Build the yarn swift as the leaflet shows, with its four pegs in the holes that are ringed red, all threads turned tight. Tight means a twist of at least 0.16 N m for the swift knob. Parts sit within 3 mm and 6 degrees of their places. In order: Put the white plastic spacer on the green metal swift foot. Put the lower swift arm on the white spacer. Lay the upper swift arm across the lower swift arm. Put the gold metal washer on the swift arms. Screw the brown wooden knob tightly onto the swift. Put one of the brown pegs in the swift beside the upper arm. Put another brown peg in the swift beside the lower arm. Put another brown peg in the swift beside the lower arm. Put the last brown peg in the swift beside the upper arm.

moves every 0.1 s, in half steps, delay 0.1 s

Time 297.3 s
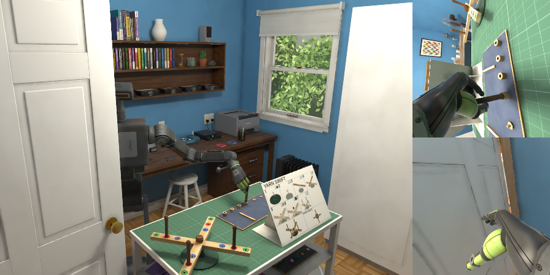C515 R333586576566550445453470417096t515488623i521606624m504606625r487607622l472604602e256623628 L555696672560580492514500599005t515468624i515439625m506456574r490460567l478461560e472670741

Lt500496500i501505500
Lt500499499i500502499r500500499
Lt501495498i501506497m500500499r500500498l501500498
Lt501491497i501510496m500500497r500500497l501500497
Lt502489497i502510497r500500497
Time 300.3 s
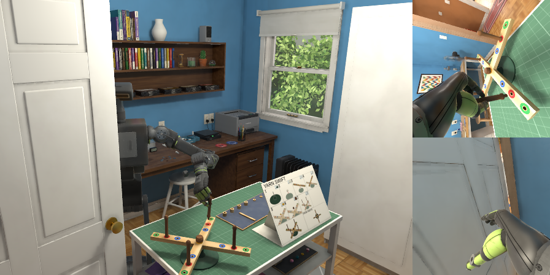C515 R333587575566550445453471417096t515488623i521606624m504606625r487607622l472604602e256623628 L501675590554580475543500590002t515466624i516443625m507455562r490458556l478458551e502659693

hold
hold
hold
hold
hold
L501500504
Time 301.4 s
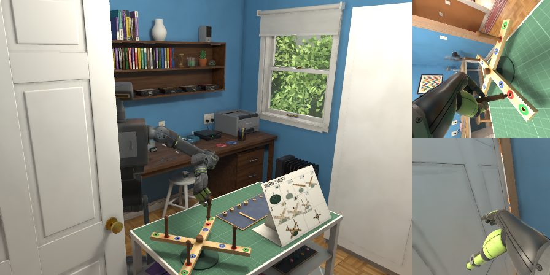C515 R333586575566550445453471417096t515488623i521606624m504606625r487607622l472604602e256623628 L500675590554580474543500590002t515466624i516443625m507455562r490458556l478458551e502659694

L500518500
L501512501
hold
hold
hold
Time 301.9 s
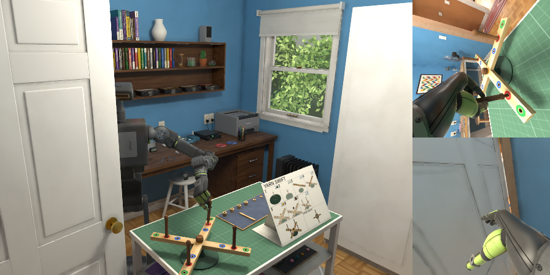C515 R333586575566550445453471417096t515488623i521606624m504606625r487607622l472604602e256623628 L501678590554580474543500590002t515466624i516443625m507455562r490458556l478458551e501660694

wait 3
Lt501489496i501509497r500499500
hold
hold
L499504501
L499506501
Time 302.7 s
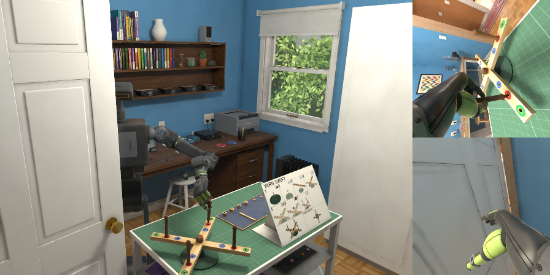C515 R333586575566550445453471417096t515488623i521606624m504606625r487607622l472604602e256623628 L501678590554580474543500590002t515466623i516442625m507455562r490457556l478458551e501660694

L501508499
L503508497
L501508499
L499508501
L497508503
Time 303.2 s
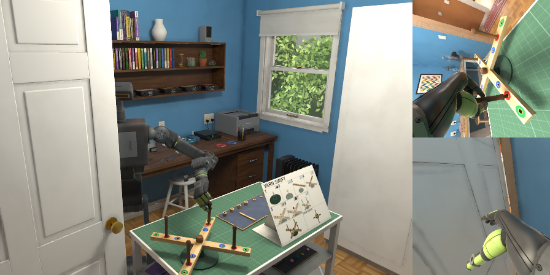C515 R333586575566550445453471417096t515488623i521606624m504606625r487607622l472604602e256623628 L501680589554580474543500590002t515465623i516442625m507455562r490457556l478458551e501661694

L497508503
hold
hold
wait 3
L500492503
L500484503
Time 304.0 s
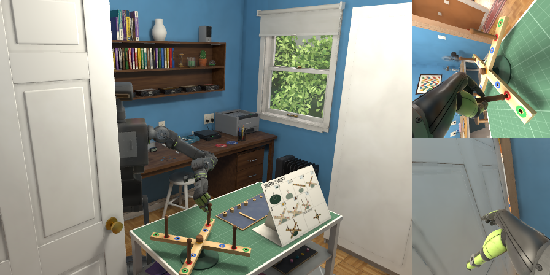C515 R333586575566550445453471417096t515488623i521606624m504606625r487607622l472604602e256623628 L501681590554580474543500590002t515465623i516442625m507455562r490457556l478458551e501661694

L500484503
L500490503
hold
hold
L500500500
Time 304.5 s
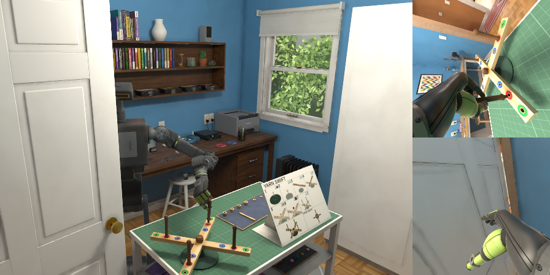C515 R333586575566550445453471417096t515488623i521606624m504606625r487607622l472604602e256623628 L501677590554580474543500590002t515465623i516442625m507455562r490457556l478458551e501660694

hold
hold
L500502503
Lt502490497
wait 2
L497504503
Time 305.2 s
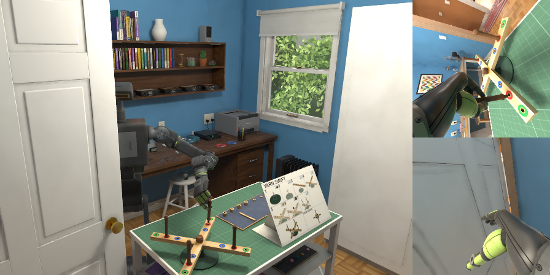C515 R333586575566550445453471417096t515488623i521606624m504606625r487607622l472604602e256623628 L501677590554580474543500590002t515466623i516442625m507455562r490457556l478458551e501660693

L496506501
L494506500
hold
L497502503
hold
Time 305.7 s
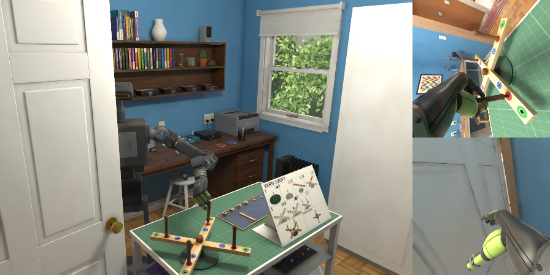C515 R333586575566550445453471417096t515488623i521606624m504606625r487607622l472604602e256623628 L500678589554580474543500590002t515466624i516442625m507455562r490457556l478458551e501661693

hold
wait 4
L497500506
L497500509
L500504506
L504508499
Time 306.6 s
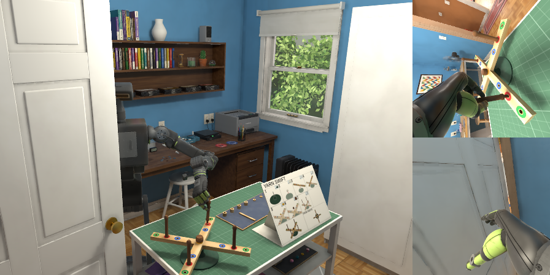C515 R333586575566550445453471417096t515488623i521606624m504606625r487607622l472604602e256623628 L500678590554580474543500590002t515466624i516442625m507455562r490457556l478458551e501660694

L506510494
L506510494
L501508499
L497506503
L497506506
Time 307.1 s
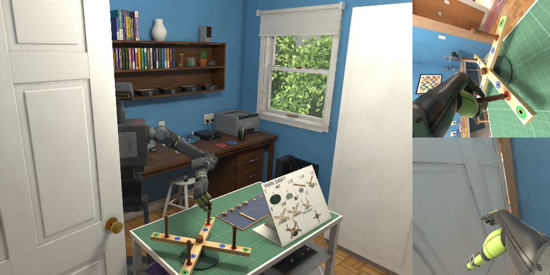C515 R333587575566550445453471417096t515488623i521606624m504606625r487607622l472604602e256623628 L501680589554580474543500590002t515466624i516442625m507455562r490457556l478458551e501661694

L497506506
hold
hold
hold
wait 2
L499508501
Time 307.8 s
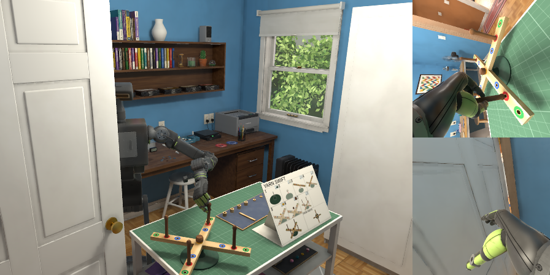C515 R333586575566550445453471417096t515488623i521606624m504606625r487607622l472604602e256623628 L500681590554580474543500590002t515466624i516442625m507455562r490457556l478458551e501661694

L499514501
L500516503
L500512503
L500508503
hold
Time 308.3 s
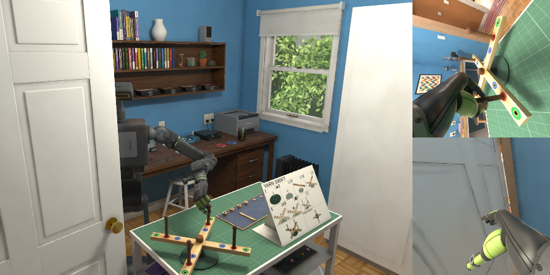C515 R333586575566550445453471417096t515488623i521606624m504606625r487607622l472604602e256623628 L500684590554580474543500590002t515466624i516442625m507455562r490457556l478458551e500662695

hold
hold
Lt501495499i501505499
L499500501t499500500i500501500
L497498503t500502500i500498500
L493494504t500504500i499496500
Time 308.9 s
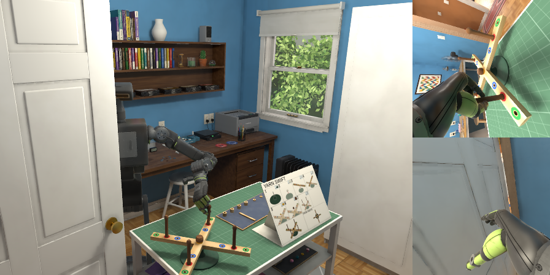C515 R333586575566550445453471417096t515488623i521606624m504606625r487607622l472604602e256623628 L500683590554580474543500590003t515467624i516441626m507455562r490457556l478458551e500662695

L485478510t500511500i499488500m500500502r500501502l500501501
L475460514t500519500i499480499m500501507r500503503l501503503
L469444517t500515501i500484500m500501505r500502506l500501504
L469434517t500509500m500502508r500501504l500501503
L472422514m500500506l501501506
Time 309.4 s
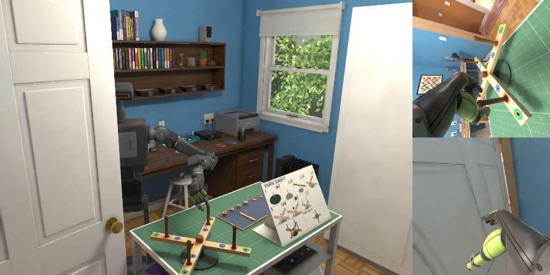C515 R333586575566550445453471417096t515488623i521606624m504606625r487607622l472604602e256623628 L495675592554580474543501590028t515483624i515423625m507456568r490460559l478460553e501660694

L473414513r500499504
L476412513
L480420512m499500501r500500502
L486440509r500500502
L490460507r500501501
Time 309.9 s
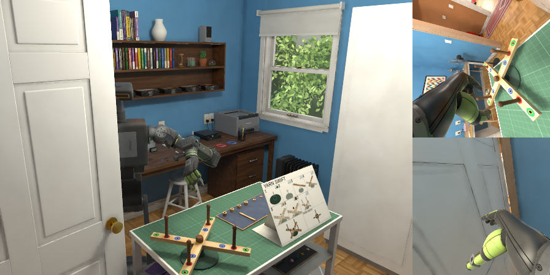C515 R333586575566550445453471417096t515488623i521606624m504606625r487607622l472604602e256623628 L488653595554580474543501590032t515486624i515421626m506456573r490459565l479461559e505653685

L494476506
L497486506
hold
L500500503r500500501
hold
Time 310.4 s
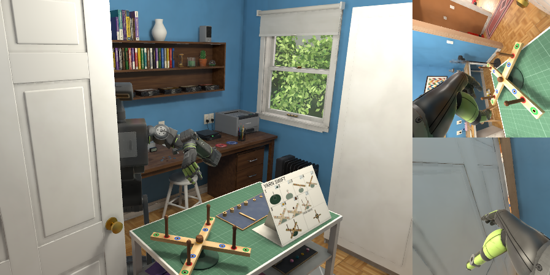C515 R333586575566550445453471417096t515488623i521606624m504606625r487607622l472604602e256623628 L487646596554580474543501590032t515486624i515421626m506456574r490460566l479461559e505650682

hold
hold
hold
hold
hold
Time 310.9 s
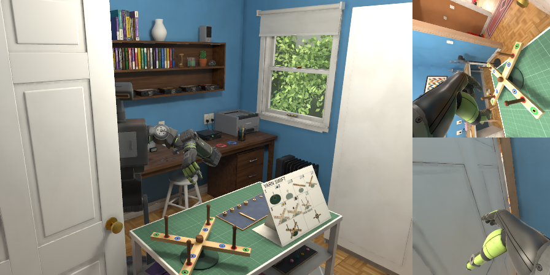C515 R333586575566550445453471417096t515488623i521606624m504606625r487607622l472604602e256623628 L487646596554580474543501590032t515486624i515421626m506456574r490460566l479461559e505650682

hold
hold
hold
hold
hold
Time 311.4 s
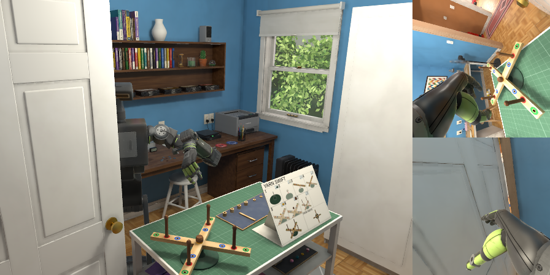C515 R333586575566550445453471417096t515488623i521606624m504606625r487607622l472604602e256623628 L487646596554580474543501590032t515486624i515421626m506456574r490460566l479461559e505650682

done
